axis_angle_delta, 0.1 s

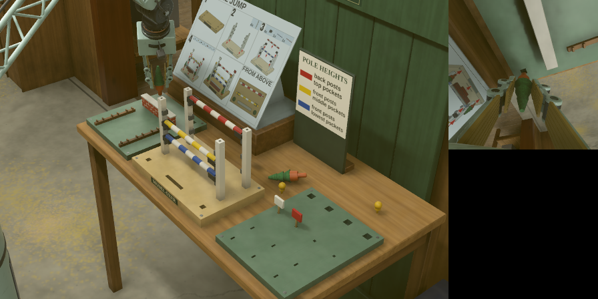R 907 596 873, 17 30 -94, -86 50 0, 37. Camera -106 -1128 1938, 50 66 -56, 80 -60 -1

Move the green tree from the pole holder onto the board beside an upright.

position: -1.8 -0.6 3.1; rotation: -0.09 0.07 -0.99 4.5; gripper: 0.0
